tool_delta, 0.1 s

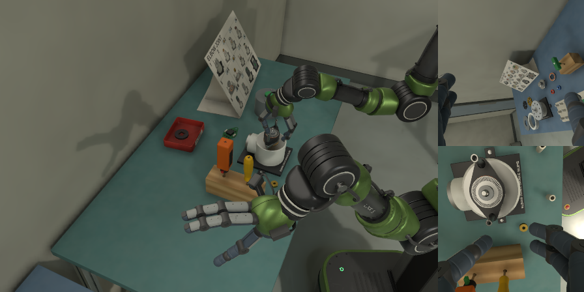R 192 881 967, 2 100 0, 89 -2 -45, 44, tips 0 -31 146, 12 30 147, -12 30 146. L -17 576 360, -92 32 -23, 31 95 8, 126, tips 0 75 145, 12 -74 147, -12 -74 147. Base. Camera 1888, 0 70 72, 100 0 0

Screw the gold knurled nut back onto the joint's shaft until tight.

R460522537499499501501t500500500i500501500m500501500 L500500500500500500500
